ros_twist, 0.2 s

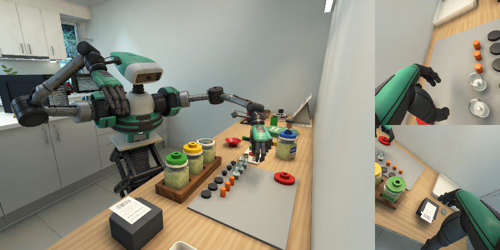R 424 -240 365, 0 -1 -100, 96 27 0, 96, tips 15 -12 123, 21 106 124, 4 106 125, -13 107 122, -28 104 102. L 677 274 125, 0 1 -100, -79 61 0, 56, tips 15 -11 124, 24 -82 125, 6 -83 125, -10 -40 66, -22 -39 59. Base. Camera 1115 -442 491, -77 58 -27, 61 79 -1

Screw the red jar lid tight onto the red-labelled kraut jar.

right_twist: {linear: {x: 0.000, y: 0.000, z: 0.000}, angular: {x: 0.00, y: 0.00, z: 0.00}}
right_gripper: {position: 0.096}
right_thumb: {thumb_x: 0.000, thumb_y: 0.000, thumb_z: 0.000}
right_index: {index_x: 0.000, index_y: 0.000, index_z: 0.000}
right_middle: {middle_x: 0.000, middle_y: 0.000, middle_z: 0.000}
right_ring: {ring_x: 0.000, ring_y: 0.000, ring_z: 0.000}
right_little: {little_x: 0.000, little_y: 0.000, little_z: 0.000}
left_twist: {linear: {x: 0.069, y: 0.067, z: -0.038}, angular: {x: -0.02, y: -0.04, z: 0.72}}
left_gripper: {position: 0.056}
left_thumb: {thumb_x: 0.000, thumb_y: 0.000, thumb_z: 0.000}
left_index: {index_x: 0.000, index_y: 0.000, index_z: 0.000}
left_middle: {middle_x: 0.000, middle_y: 0.000, middle_z: 0.000}
left_ring: {ring_x: 0.000, ring_y: 0.000, ring_z: 0.000}
left_little: {little_x: 0.000, little_y: 0.000, little_z: 0.000}
cmd_vel: {linear: {x: 0.000, y: 0.000}, angular: {z: 0.00}}
